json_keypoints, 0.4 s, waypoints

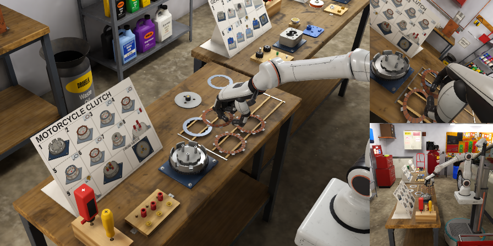R 570 -17 110, -2 -1 -100, 100 2 -2, 3, tips 24 48 155, 26 83 157, 9 62 94, -14 58 85, -29 54 80. Base. Camera -9 1026 1108, 46 -61 -65, -80 -61 0
{"arm": {"points": [572.1, -15.9, 229.8, 558.1, -17.6, 110.1, 581.2, -17.0, 109.6], "thumb": [24.0, 48.3, 154.9], "index": [26.0, 82.8, 156.8], "middle": [9.1, 62.4, 93.8], "ring": [-13.6, 57.7, 84.9], "little": [-28.5, 53.9, 80.0]}, "base": [0.0, 0.0, 0.000]}

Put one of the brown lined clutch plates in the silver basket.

{"arm": {"points": [569.3, 141.4, 241.6, 556.1, 141.1, 121.9, 576.1, 141.2, 121.4], "thumb": [25.9, 59.5, 149.6], "index": [27.7, 72.4, 151.7], "middle": [9.1, 62.1, 94.0], "ring": [-13.8, 57.4, 84.7], "little": [-27.5, 54.0, 80.6]}, "base": [0.1, -0.1, 0.001]}
